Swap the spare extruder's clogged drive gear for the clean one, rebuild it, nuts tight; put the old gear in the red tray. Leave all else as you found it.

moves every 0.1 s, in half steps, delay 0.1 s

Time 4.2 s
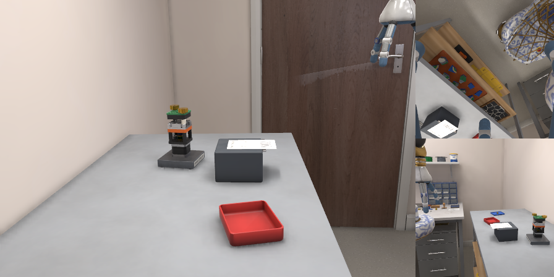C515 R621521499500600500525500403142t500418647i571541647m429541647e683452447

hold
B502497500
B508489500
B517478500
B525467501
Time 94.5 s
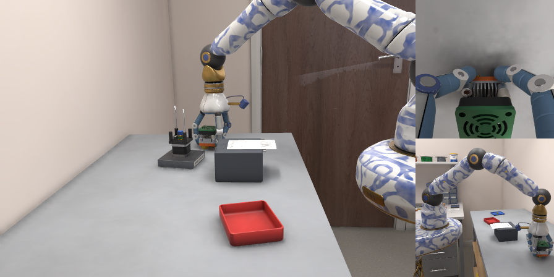C515 R501576523500600500426500433048t500479647i518511647m453527648e559474483

hold
Rt500500499i500500499m493504500
Rt500500498m491505499
Ri499499498m491505499
Ri500499500m492504499
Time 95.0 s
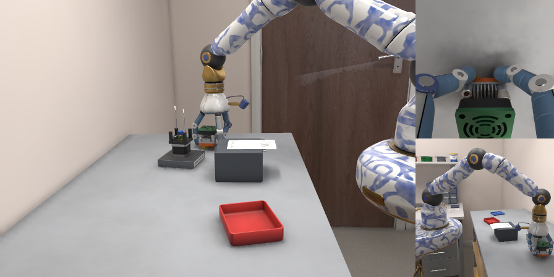C515 R501576523500600500426500433053t500479646i518510646m446531647e559474483

Rt500500501m496503500
Ri500500501
hold
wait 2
R504496499
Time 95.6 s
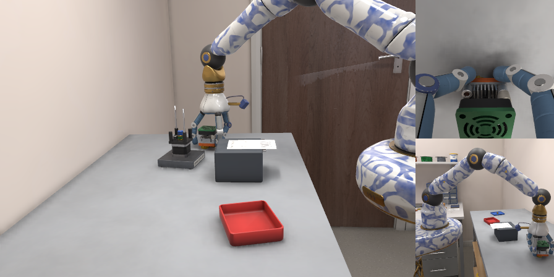C515 R501576523500600500426500433057t500479647i518510647m442534647e559474483

R508490498m500499499
R506472498
R502454499
R500438500
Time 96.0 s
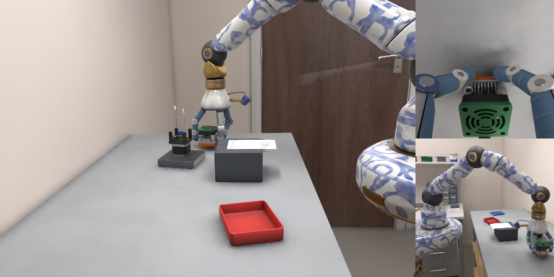C515 R502570523500600500426500433056t500479647i518510647m442533646e561470482

R500436500
R500448500
R500468500
R500486500
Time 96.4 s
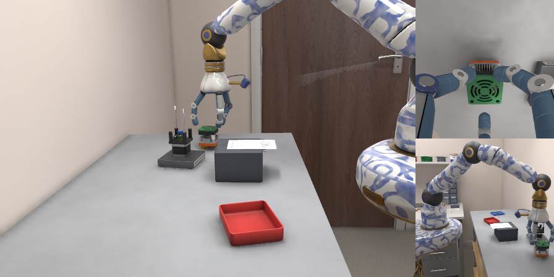C515 R502559523500600500425500433056t500479647i518510647m442533646e564466480

R500496500
hold
hold
R500492500500504500500m506497500
R500480500500510500500m511494500
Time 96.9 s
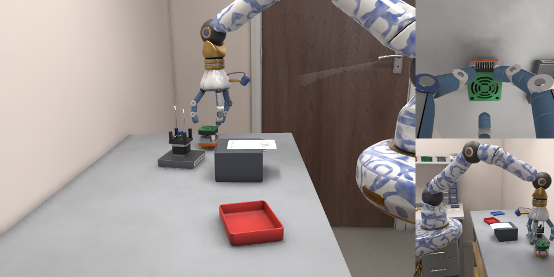C515 R502558523500600500425500434055t500479647i518510647m443532646e564466480

R499462498500520500500m511494500
R498444499500528500500m511494500
R494428495500536500500m511494500
R493422492499542498500m511494500
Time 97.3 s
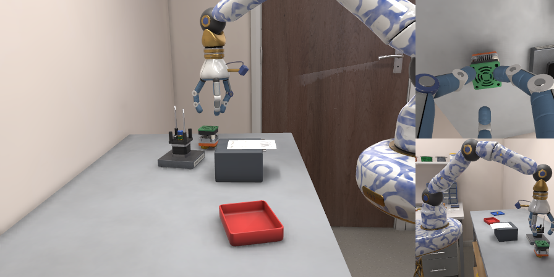C515 R502547522499600500413499450045t500479647i518510647m457525646e565463477

R489432484499540498500m510494500
R483450478499536498500m510494500
R477474469500532500500m510494500
R469492459500530500500m510494500
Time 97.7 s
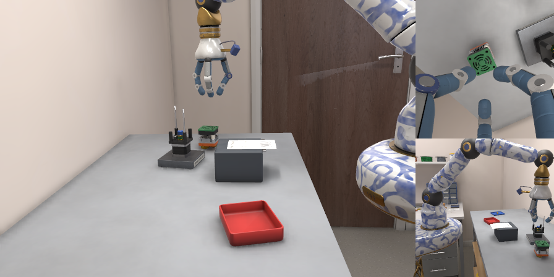C515 R499536518500600500403500476035t500479647i518510647m469518646e564461473

R459500445502534499500m510494500
R449502432499540498500
R445500424499544498500t500504499i495498498m503499499
R443500425500544500500t500499500i500501500m501499500
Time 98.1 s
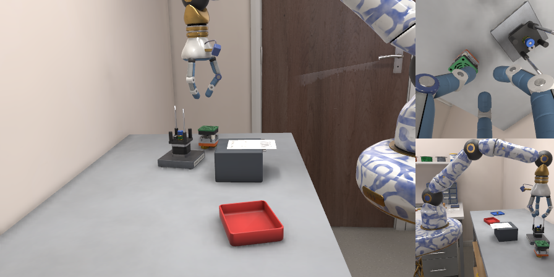C515 R489536504500600500400500505027t500480646i517510646m478512646e558462466

R451500433500540500500t500501500i499500500m501499500
R462500447500532500500t500498501i503501501m503498501
R473502466500522500500t500499500
R486504481500514500500
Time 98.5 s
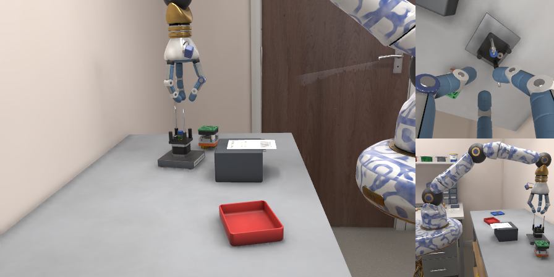C515 R480536492501600500404501528026t500479647i518510647m480511647e553465460

R493502492
hold
hold
hold
R500508500
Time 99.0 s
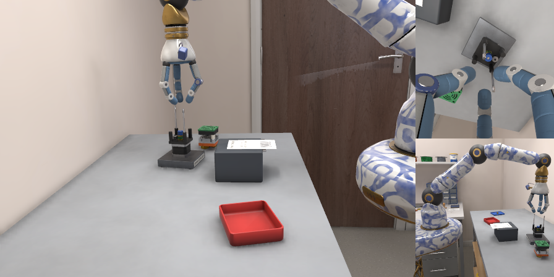C515 R479537491500600500405500531026t500479646i518510647m481510647e553466460

R500520500
R500538500
R500552500
R500562500
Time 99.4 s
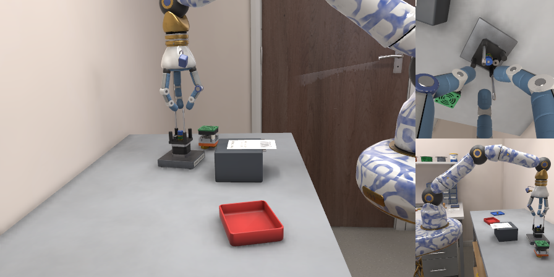C515 R479544491500600500405500531026t500479646i518510647m481510647e552467460

R500562500
R502550499501502502500
R502538499
R502526499
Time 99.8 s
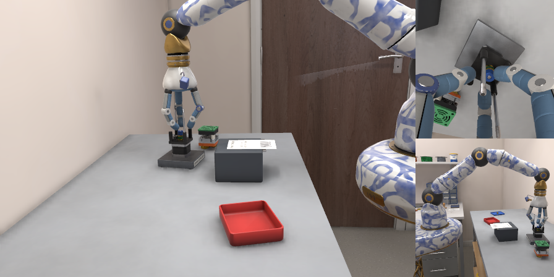C515 R479555491500600500405500532026t500479646i518510647m481510647e550469461

R500520500
R500510500
R500504500
hold
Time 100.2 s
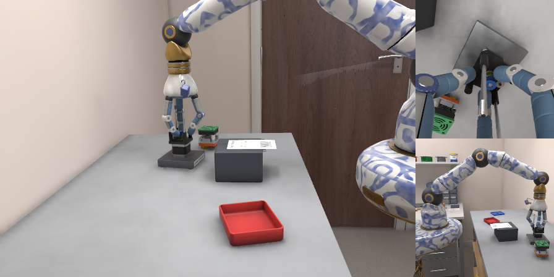C515 R479558491500600500405500532026t500479646i518510647m481510647e549470461

hold
Rt500502500i497499500m503498500
Rt500505500i495498500m505497500
Rm505497500
Rt500505500i495497500m505497500
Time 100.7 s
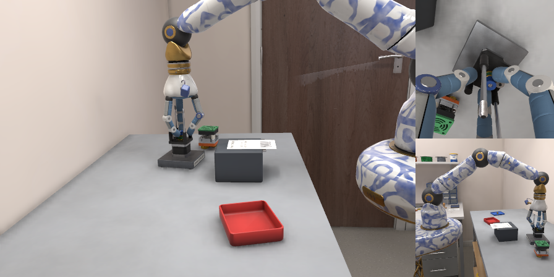C515 R479558491500600500405500532018t500483646i515509647m485508647e549470461

Rt500505500i495497499m506497499
Rt500505500i500500499m501500499
Rt500505500i500500499
Rt500505500
